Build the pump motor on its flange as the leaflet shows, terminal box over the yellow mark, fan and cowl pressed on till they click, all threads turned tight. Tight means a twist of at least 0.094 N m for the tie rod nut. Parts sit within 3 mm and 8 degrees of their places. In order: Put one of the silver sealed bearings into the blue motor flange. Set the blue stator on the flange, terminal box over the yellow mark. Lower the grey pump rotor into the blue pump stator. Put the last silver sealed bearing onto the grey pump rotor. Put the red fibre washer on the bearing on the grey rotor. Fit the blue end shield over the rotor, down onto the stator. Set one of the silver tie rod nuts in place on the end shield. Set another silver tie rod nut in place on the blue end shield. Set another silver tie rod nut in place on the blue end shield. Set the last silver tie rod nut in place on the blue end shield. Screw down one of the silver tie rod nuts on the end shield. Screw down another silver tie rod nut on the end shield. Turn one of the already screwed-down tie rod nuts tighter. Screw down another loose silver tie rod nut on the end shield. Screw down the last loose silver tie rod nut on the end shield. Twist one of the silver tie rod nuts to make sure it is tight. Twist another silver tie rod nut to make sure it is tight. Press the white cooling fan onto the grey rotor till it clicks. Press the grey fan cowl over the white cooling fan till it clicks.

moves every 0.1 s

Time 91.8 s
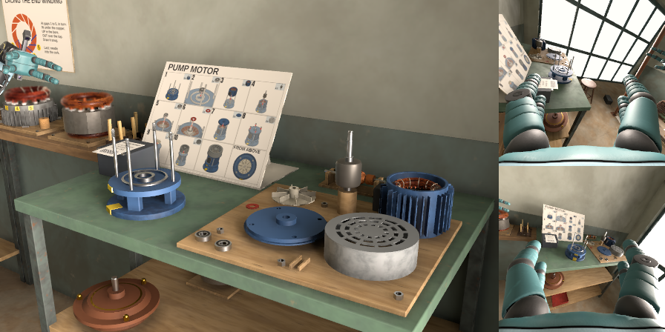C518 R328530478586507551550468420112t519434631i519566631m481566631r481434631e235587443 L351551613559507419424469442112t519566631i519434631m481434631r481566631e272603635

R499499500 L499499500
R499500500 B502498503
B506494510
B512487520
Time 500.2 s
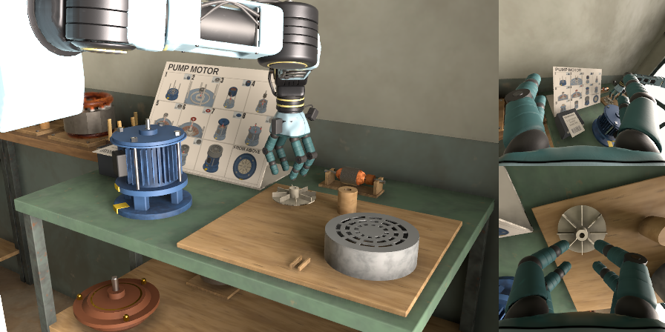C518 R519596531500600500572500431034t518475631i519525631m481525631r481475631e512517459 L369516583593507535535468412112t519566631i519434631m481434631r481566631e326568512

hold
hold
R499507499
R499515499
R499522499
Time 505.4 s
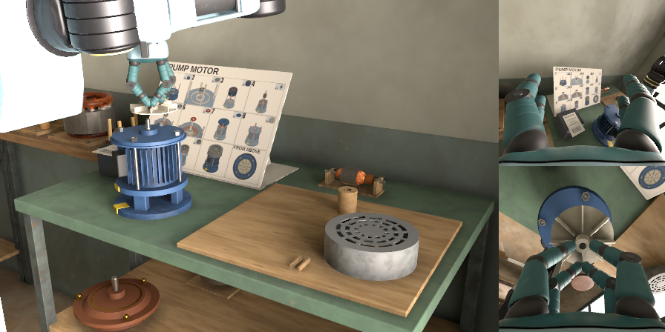C518 R444555529500600500600500507017t518485630i519518631m481505630r481494630e501499476 L369516583593507535535468412112t519566631i519434631m481434631r481566631e326568513

R486508496t500508497i500486495m500489494r500511494
Rt500504499i500491497m500494497r500506497
Rt500503499i500493498m500495498r500505498
hold
Rt500504499
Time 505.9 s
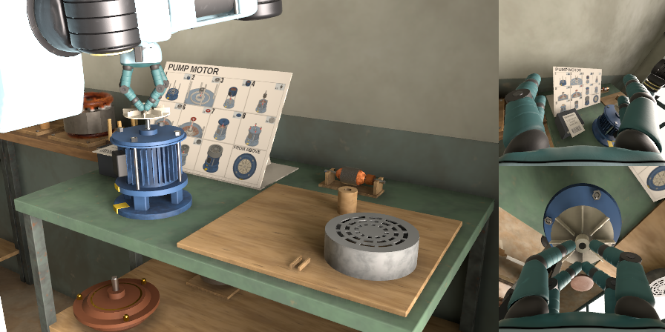C518 R442557529500600500600500509018t518484630i519518631m481506630r481494630e499500478 L369516583593507535535468412112t519566631i519434631m481434631r481566631e326568513

hold
hold
R501500499
R501500498
R501500498
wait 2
R500507498
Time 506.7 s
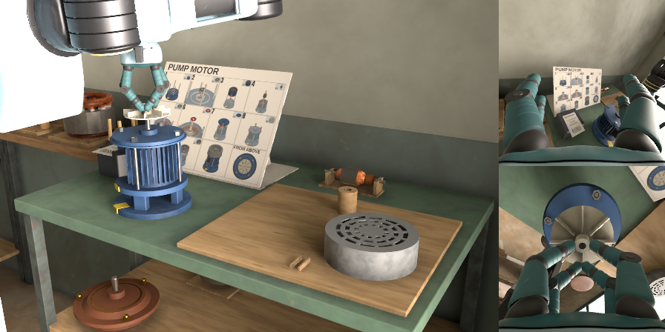C518 R442557529500600500600500509018t518484631i519518631m481506630r481494630e500500478 L369516583593507535535468412112t519566631i519434631m481434631r481566631e326568513

R501515499
R501521498
R501522499
R500520498
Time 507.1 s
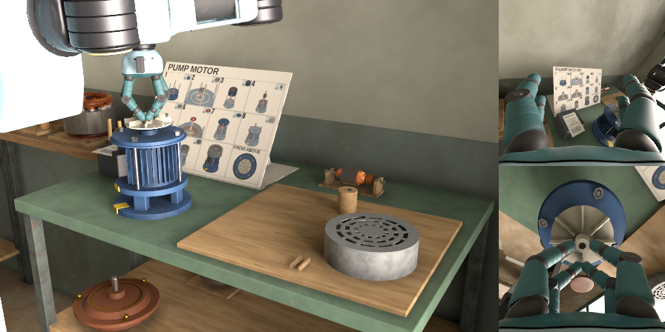C518 R442563529500600499600500509018t518484631i519518631m481506630r481494630e500503478 L369516583593507535535468412112t519566631i519434631m481434631r481566631e326568513

R500516498
R500513498i500492497m500494497r500506497
R501512499t500506498i500490497m500492496r500508496
Rt500506498i500488497m500491496r500510496
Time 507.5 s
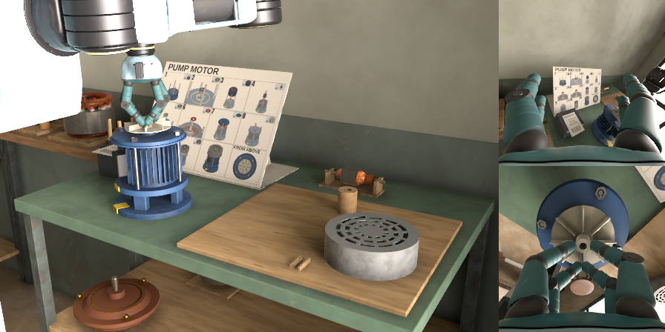C518 R442565529500600501600500509018t518485630i519519630m481506630r481494630e500504478 L369516583593507535535469412112t519566631i519434631m481434631r481566631e327568513

Rt500507498i500486496m500489495r500511495
Rt500508498i500484496m500488494r500512494
Rt500507498i500487497m500490495r500510495 Lt500494500i500506500m500506500r500494500
R501508499t500502500i500496500m500497499r500503499 Lt500488500i500512500m500512500r500488500
R501505499t500499500i500501500m500501500r500499500 Lt500488500i500512500m500512500r500488500
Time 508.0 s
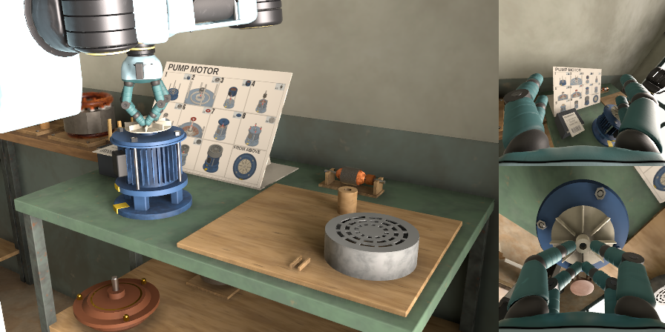C518 R442565529500600502600500509018t518485629i519519630m481506630r481494630e500504478 L369516583593507535535469412104t519560631i519439631m481439631r481561631e326568513

R501502499t500497500i500504500m500503500r500497500 Lt500489500i500511500m500511500r500489500
R501499499t500494501i500506501m500505500r500495500 Lt500489500i500511500m500511500r500489500
Rt500488501i500512501m500516500r500484500 Lt500489500i500511500m500511500r500489500
R501497498t500486502i500514502m500516501r500484501e500494500 Lt500489500i500511500m500511500r500489500
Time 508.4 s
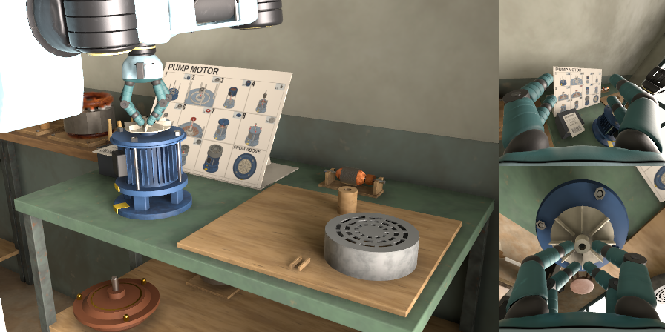C518 R442565529500600500600500509023t518482629i519521629m481510630r481490630e500504478 L369516583593507535535468412079t519547631i519451631m481451631r481549631e326568513

R500487497t500487502i500514502 Lt500489500i500511500m500511500r500489500
R501477498500501499500 Lt500489500i500511500m500511500r500489500
R503478499502508499500t500503500i500498500 Lt500488500i500511500m500511500r500489500
R508487500504515499500t500507500i500491500 Lt500488500i500512500m500512500r500488500
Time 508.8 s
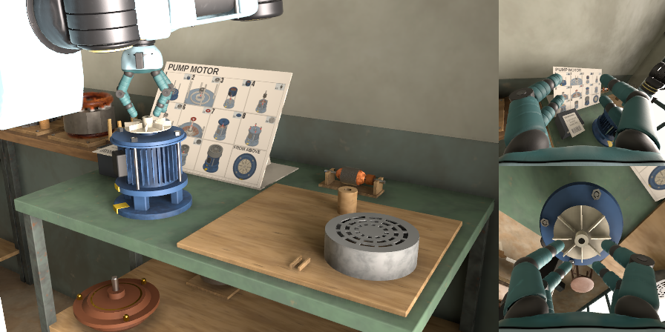C518 R443559529500600500600500507050t518469631i519535631m481524631r481476631e500500478 L369516583593507535535468412049t519531631i519466632m481466632r481534632e327567512

R514495501506520498500m500501500 Lt500487500i500512500m500512500r500488500
R520497502509521497500i500494500 Lt500494500i500513500m500513500r500487500
R525498503511521497500 Lt500495499i500506499m500506499r500494499
R527499503512521497500 Lt500498499i500503499m500503499r500497499
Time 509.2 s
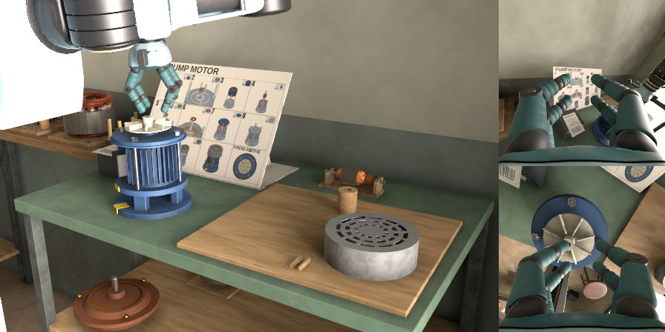C518 R448558530503600508599498485035t518475631i519526631m481525631r481476631e503499474 L369516583593507535535468412026t519520631i519478632m481478632r481522632e327567512

R529500504513520498500 Lt500494499i500506498m500506498r500494498
R530500505514520499500 Lt500499500i500503500m500503500r500497500
R531501505514519500500 Lt500496499i500507498m500507498r500493498
R532503505515519501500 Lt500502501i500500501m500500501r500500501
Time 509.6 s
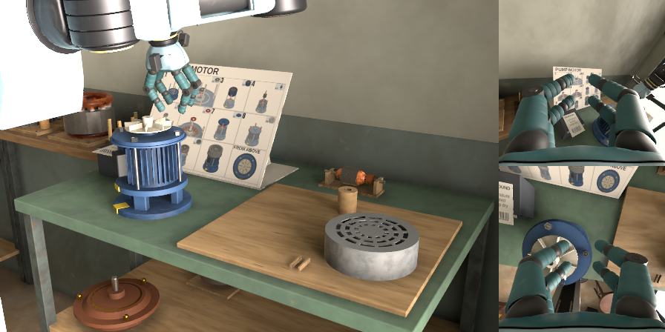C518 R459558533509597524591501458035t518475631i519526631m481525631r481476631e509499466 L369516583593507535535468412016t519516630i519483630m481483630r481517630e327567512

R532505505515518502500
R532506506515518504500
R532508507515517505500 Lt500501500
R531510507515517507500 Li500499500m500499500
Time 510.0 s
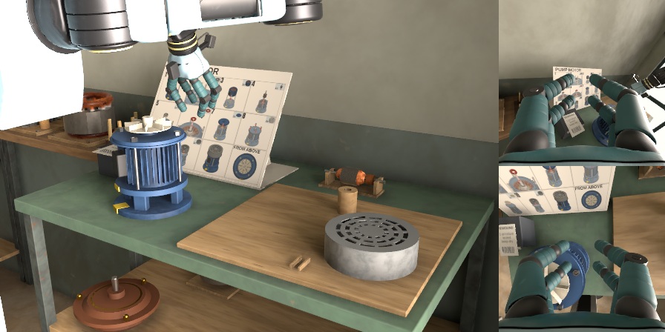C518 R469559535512592536581512443035t518475631i519526631m481525631r481476631e514502457 L369516583593507535535468412019t519518631i519483631m481483631r481517631e327567512

R531511507515517508500
R530512507515516509500
R530512508514516511500
R530513508513515512500
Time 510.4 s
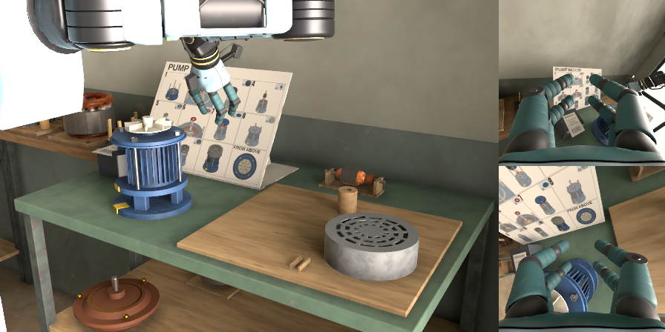C518 R481564539511585551564533431034t518475631i519526631m481525631r481475631e517507448 L369516583593507535535468412020t519518631i519482631m481482631r481518631e327567512

R530514509512515514500
R530515509512515515500
R529515509511515516500
R529515509510514517500
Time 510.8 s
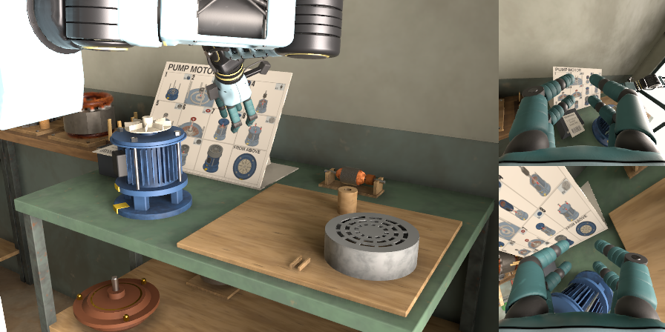C518 R491569543507579561543553427034t518475631i519526631m481525631r481475631e518512441 L369516583593507535535469412020t519518631i519482631m481482631r481518631e327567512

R529515509508514518500
R529515510507514519500
R529514510506514519500
R529513510505514519500
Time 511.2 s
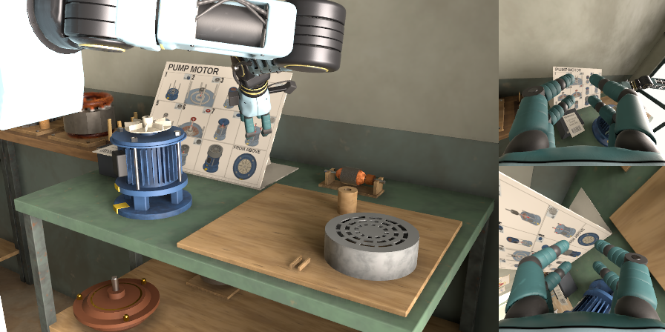C518 R501574547500575567517566427034t518475631i519526631m481525631r481475631e518516437 L369516583593507535535469412020t519518631i519482631m481482631r481518631e327567512

R530512510503514518500e499505505
R529511511502515518500e499504507
R528510511502516518500e499504509
R526509510502516517500e498507509
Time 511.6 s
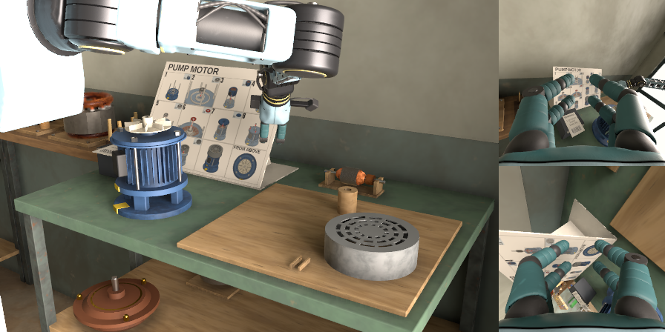C518 R510578551496572569493569428034t518475631i519526631m481525631r481475631e518518439 L369516583593507535535469412020t519518631i519482631m481482631r481518631e326568513

R525507509502517514500
R523505507502516510500
R515503504502511506500
hold
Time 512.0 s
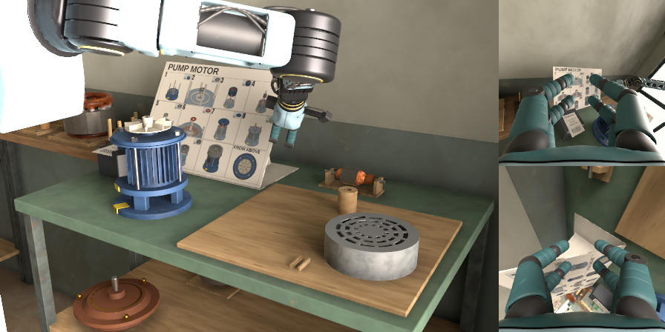C518 R520581554498570571466567434034t518475631i519526631m481525631r481475631e517520441 L369516583593507535535469412020t519518631i519482631m481482631r481518631e326568513

hold
hold
hold
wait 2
R498499500 L499499498
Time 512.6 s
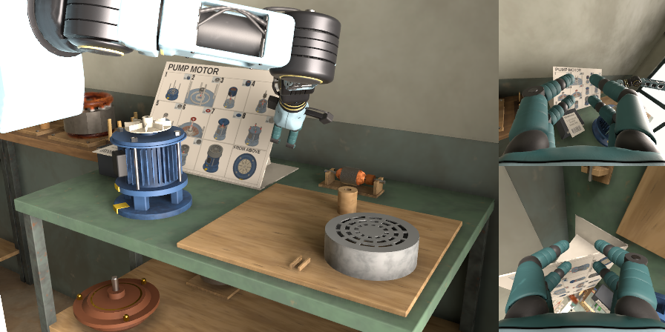C518 R520581554499570572465567434034t518475631i519526631m481525631r481475631e517520441 L369516583593507535535469412020t519518631i519482631m481482631r481518631e326568513

hold
hold
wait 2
L501499499
L505499500498501499500
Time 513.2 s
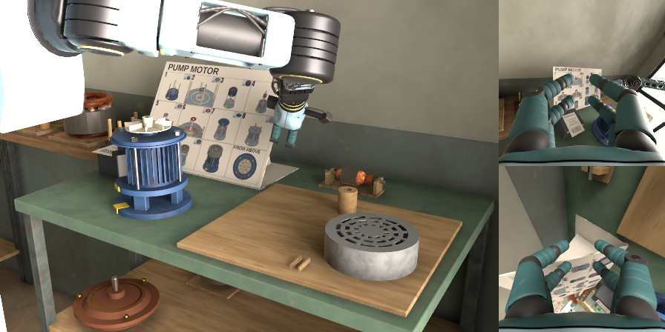C518 R520581555499570572465567434034t518475631i519526631m481525631r481475631e517520442 L369516583593507535535468412020t519518631i519482631m481482631r481518631e326568513

L512497502494502497500
R500500499 L522495504490504495500e508498512
L534493506485506493500e512497518
L546491506481508492500e516496524
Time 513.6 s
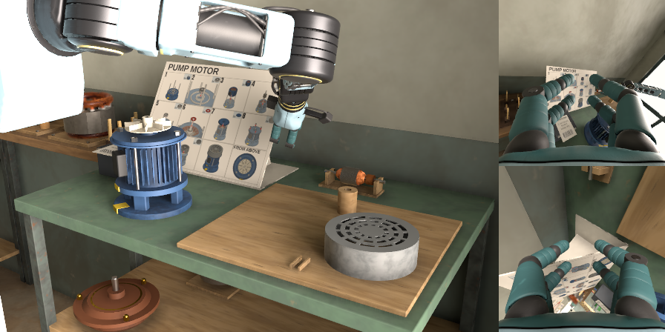C518 R520581555499570572465567434034t518475631i519526631m481525631r481475631e517520442 L374515584595506531531460414020t519518631i519482631m481482631r481518631e328567516

L557489505476510492500e518494529
L568487501472511494500e521491533
L577485497468512496500e524487536
L585486490465513499500
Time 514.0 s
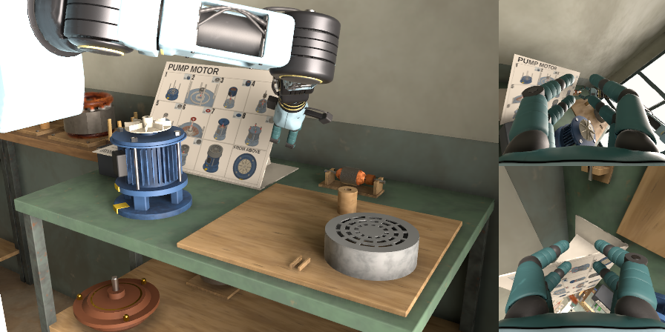C518 R520581555499570572465567434034t518475631i519526631m481525631r481475631e517520442 L399510586599506516515431430020t519518631i519482631m481482631r481518631e335565527

L591487483463512502500
L594491475463510507500e527475538
L594497469463507512500e526471537
L591505464464503516500e524466536
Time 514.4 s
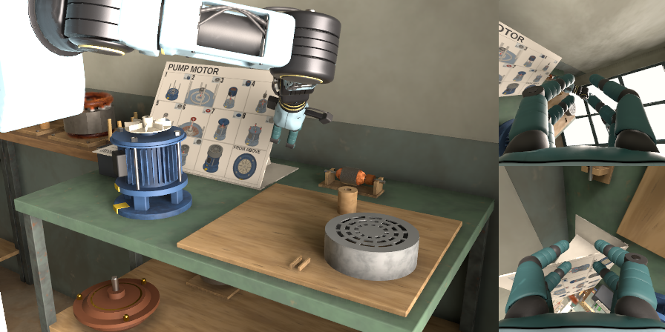C518 R520581555499570572465567434034t518475631i519526631m481525631r481475631e517520442 L427507580599513499512409460020t519518631i519482631m481482631r481518631e345556541

L585515463466499519500e523464534
L576525465469494522500e521461531
L565534470473488523500e519459528
L553542479476483523500e515458524
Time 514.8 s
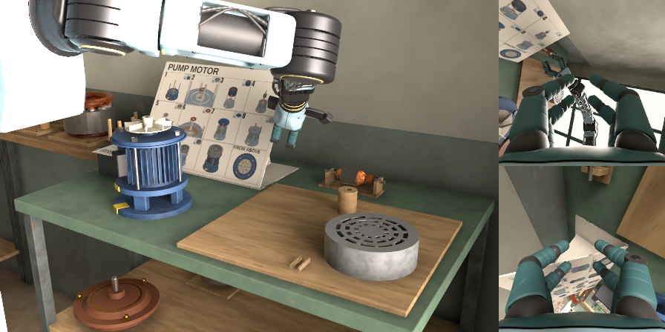C518 R520581555499570572465567434034t518475631i519526631m481525631r481475631e517520441 L457514568594534491534406498020t519518631i519482631m481482631r481518631e352543552

L540547489480479522500e512458521
L528550501484476520500e510458518
L516549512487474518500e507460515
L507546521491473514500e505462512
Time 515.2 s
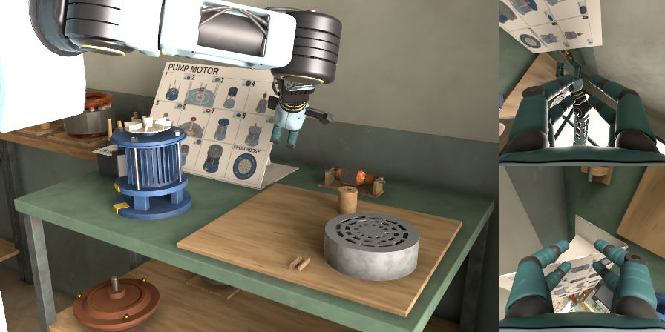C518 R520581554499570572465567434034t518475631i519526631m481525631r481475631e517520441 L472533566581558505554423534020t519518631i519482631m481482631r481518631e356529558

L499541528493474511500e503466509
L493535532496475509500e501469507
L489528532497478506500e501474505
L487521529499481505500e500477504
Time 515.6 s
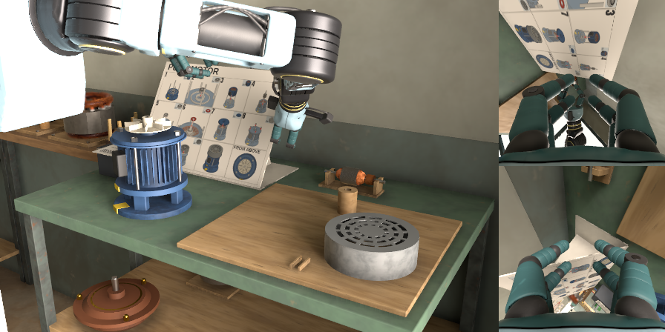C518 R520581554499570572465567434034t518475631i519526631m481525631r481475631e517520441 L471546577570568523549432554020t519518631i519482631m481482631r481518631e356518561

L488515525500485503500e500482503
L490510518500489502500e502487502
L494505511
L497501504500497500500
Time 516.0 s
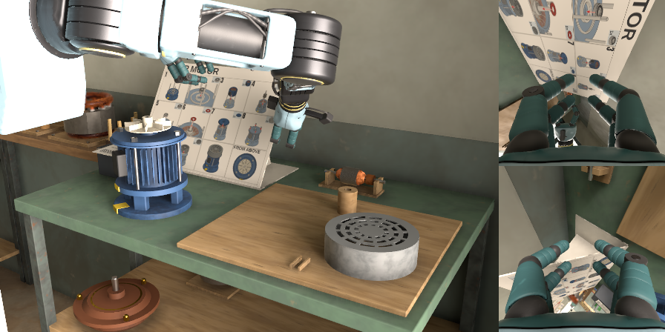C518 R520581555499570572465567434034t518475631i519526631m481525631r481475631e517521441 L468551584564570532542433561020t519518631i519482631m481482631r481518631e356513562

hold
hold
hold
B497501497
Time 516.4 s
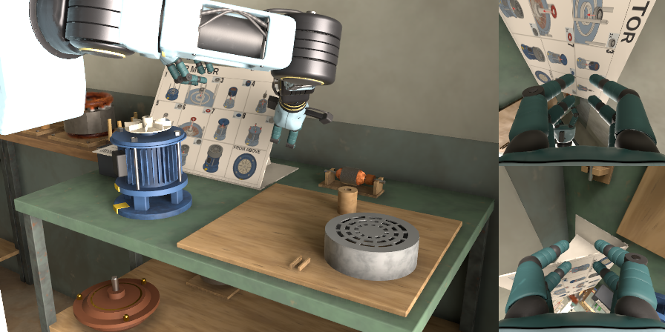C518 R520581554499570572465567434034t518475631i519526631m481525631r481475631e517521441 L468551585564570533541433562020t519518631i519482631m481482631r481518631e356513562

B487503487
B476505476
B471506471
B478505478
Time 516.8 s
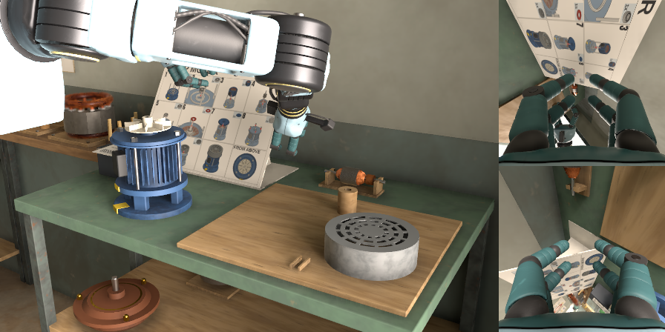C518 R520581538504569572461567437034t518475631i519526631m481525631r481475631e511520428 L469550572566570529545433559020t519518631i519482631m481482631r481518631e356513558

B490502488
B498500488
B500500478
B499500464
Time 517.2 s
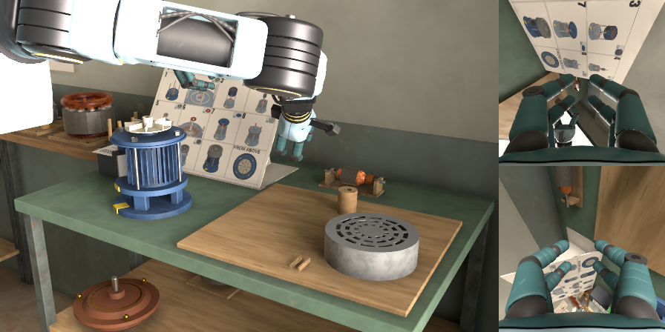C518 R524582532507570571458566438034t518475631i519526631m481525631r481475631e508521421 L476552568567570525548434557020t519518631i519482631m481482631r481518631e361513557

B498500452
B497500441
B496500433
B496499427
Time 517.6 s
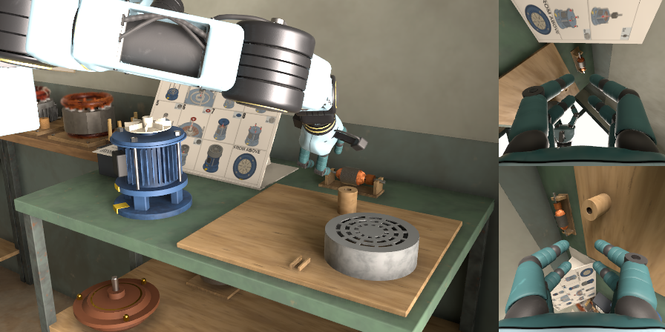C518 R535581507518569570449567446034t518475631i519526631m481525631r481475631e502520399 L492550550570570515556433548020t519518631i519482631m481482631r481518631e379513559

B496499423
B497500421
B496500422
R497498499 B496500425
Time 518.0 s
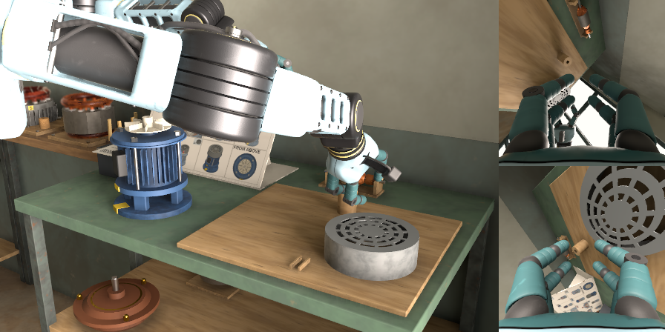C518 R547581466535570563437567460034t518475631i519526631m481525631r481475631e489521372 L517551518571570497567433533020t519518631i519482631m481482631r481518631e405513555

B496499431
B497499439
B498500450
B498500461
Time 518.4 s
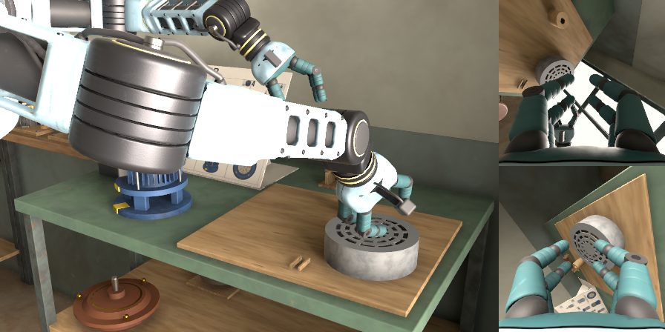C518 R548581439544569557432567471034t518475631i519526631m481525631r481475631e475521353 L526551495570570486571433522020t519518631i519482631m481482631r481518631e425513548

B499500473
B499500486
L498499501
hold
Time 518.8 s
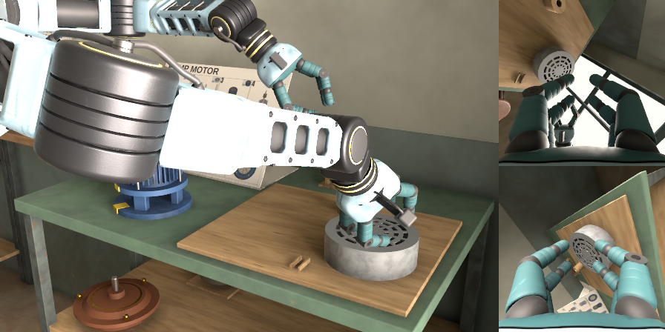C518 R548581430547570554430567474034t518475631i519526631m481525631r481475631e470521348 L529551488569570482572433519020t519518631i519482631m481482631r481518631e430513546

hold
hold
hold
R503500501t500503500i500497500m500497500r500503500 L503511501
R509502503t500505500i500495500m500495500r500505500 L508524503
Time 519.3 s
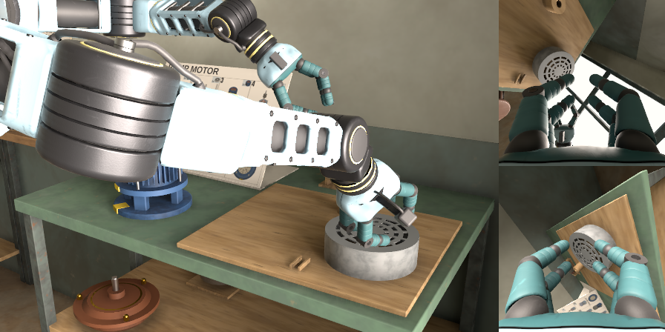C518 R548581431547570554430567474034t518475631i519525631m481525631r481475631e470521348 L529551488569570482572433519020t519518631i519482631m481482631r481518631e430513546

R516504505t500506500i500495500m500495500r500505500 L513540504
R521507507i500495500m500495500r500504500 L517549506
R522509507t500503499i500495499m500495499r500505499 L519555506
R521511506t500501500i500499500m500499500r500501500 L520557507
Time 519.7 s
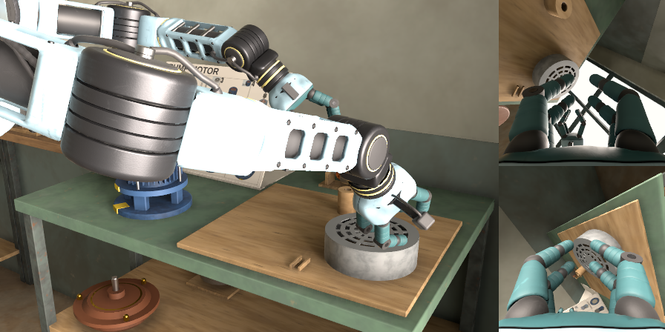C518 R555584433546570555430567474021t518481631i519519631m481518631r481481631e473523355 L535567490569570482572433519020t519518631i519482631m481482631r481518631e433520541

R517513505i500499500m500499500 L517555506
R512515503 L513552505e509520478
R506514502 L508543503
R502513501 L504533502
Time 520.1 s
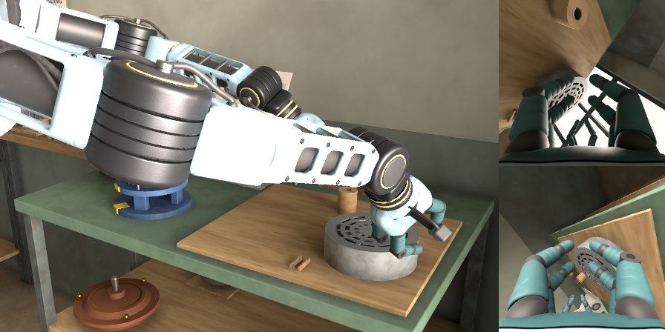C518 R560589434546570555430567474020t518482631i519518631m481518631r481482631e475527361 L541585492569570482572433519020t519518631i519482631m481482631r481518631e435528534

L500520501
R499503500 L499509501
hold
hold
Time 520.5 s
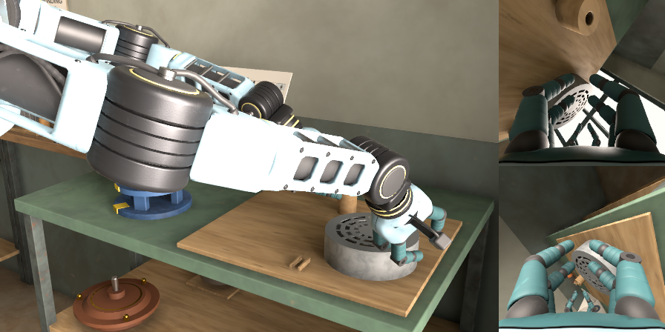C518 R560591434547570554430567474020t518482631i519518631m481518631r481482631e475528362 L541591492569570482572433519020t519518631i519482631m481482631r481518631e436530532

hold
hold
R498499501
hold
R498498501
R498498501
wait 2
R498507500 L498508500
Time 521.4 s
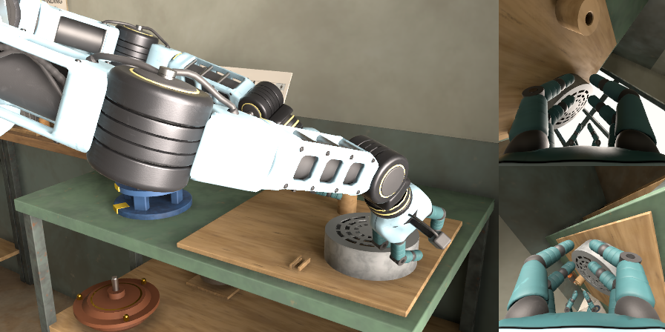C518 R560591434547570554430567474020t518482631i519518631m481518631r481482631e475528362 L541591492569570482572433519020t519518631i519482631m481482631r481518631e436530532

R498517501 L499517499
R497528501 L499529499501500500500
R497533502 L500534498
R496531506 L500532495
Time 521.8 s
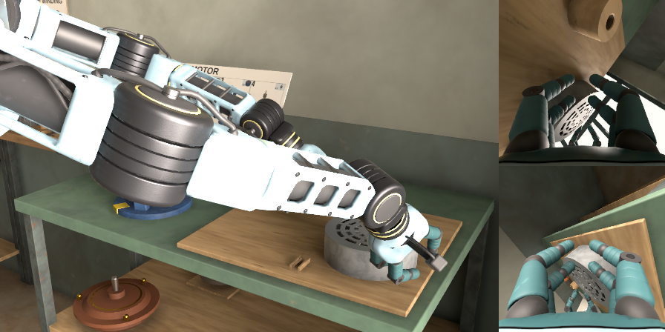C518 R560601435547570555430567474020t518482631i519518631m481518631r481482631e474532366 L542601491569570483572433518020t519518631i519482631m481482631r481518631e436534528

R495525509499501500500 L500525491
R495514512 L501514489
R494506512 L501506488
R495500508 L501500491
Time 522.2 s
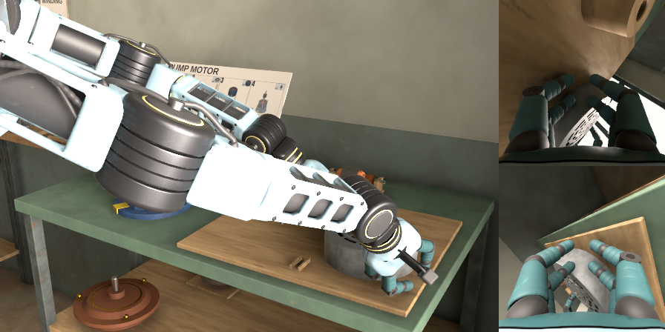C518 R559606438547570554430567474020t518482631i519518631m481517631r481482631e474535370 L543606489569570483572433518020t519518631i519482631m481482631r481518631e438537522

R496499506m500501500
Rr500501500
hold
Rm500502501 Lr500501500
R497497506r500501500 L499497494
R497489506 L499489494
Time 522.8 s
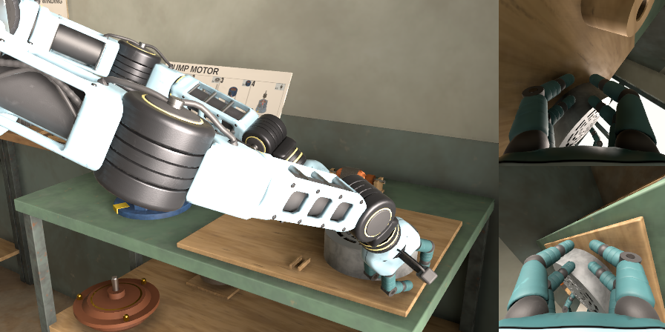C518 R559606438547570553430567474020t518482631i519518631m481517630r481482631e474535370 L543606488569570484572433518020t519518631i519482631m481482631r481518631e438537522

R496478506 L499477494
R494463507m500501501 L497463495
R491454507 L493453495
R485450510m500500501 L487450498e495478527
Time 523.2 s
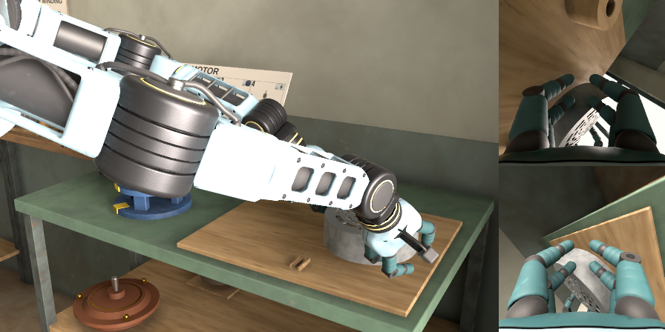C518 R559598438547570553430567474020t518482631i519518631m481519631r481483631e475529365 L543599489569570484572433518020t519518631i519482631m481481631r481517631e437533528

R478450512r500499500 L480450500m500501501e491478531
R471453515 L474453503e486479533
R467455516502499500500r500498500 L469455504498500500500e483481532
R465457518502498501500m500499500 L467457506
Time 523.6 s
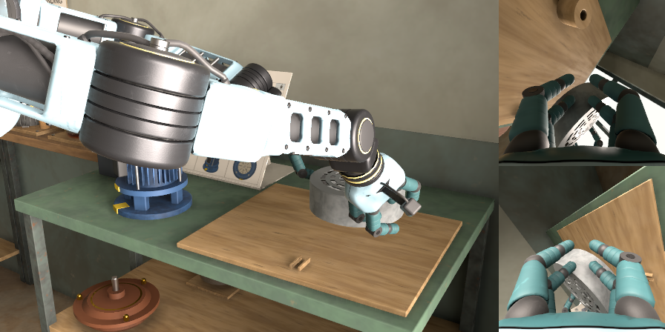C518 R551580441548570553431567474020t518482631i519518631m481519631r481483631e475521357 L534580491569570485572433518020t519518631i519482631m481482631r481518631e432526540

R463459518 L465459506m500501500r500502501
R462460519r500498501e497483489 L464461506498500500500
R461461519 L463462506
R460463519501498500500 L461463507499499500500r500501501
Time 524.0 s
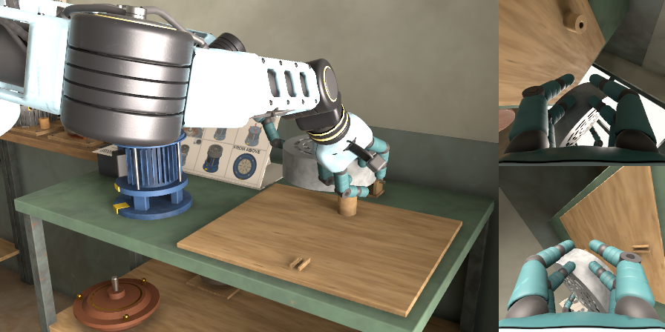C518 R539567445547570553431567473020t518482631i519518631m481518631r481482631e473515352 L522567495570570485572433519020t519518631i519482631m481483631r481518631e423520550

R458465519 L460465507
R456469520m500499500 L458468508
R454472521502498501500 L456473509498500500500
R452480522 L454480510
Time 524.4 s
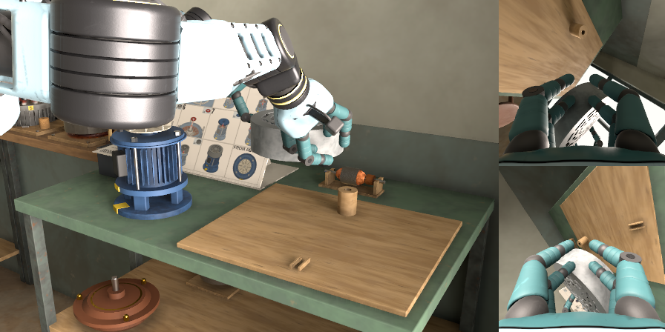C518 R526556450546570554431567472020t518482631i519518631m481518631r481482631e472511349 L508556500570570486571433520020t519518631i519482631m481482631r481518631e412516559

R452487522 L454488510498500500500r500501500e462490517
R456495520 L458496508499500500500
R463501517 L465502505
R475503512502498501500 L478503500
